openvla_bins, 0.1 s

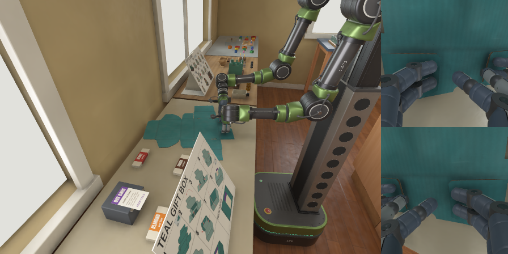R 193 -46 1243, 2 97 23, 1 -23 97, 18, tips 0 -18 146, 12 17 147, -12 17 146. L 191 4 1171, 2 56 83, 0 -83 56, 19, tips 0 19 145, 12 -18 147, -12 -17 146. Base. Camera 1554, -3 -82 -57

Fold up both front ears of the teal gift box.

128 114 125 137 122 136 89 128 129 129 128 126 128 128 130 128 128 121 117 120 122 135 88 128 128 128 128 126 128 128 128 128 128 128 128
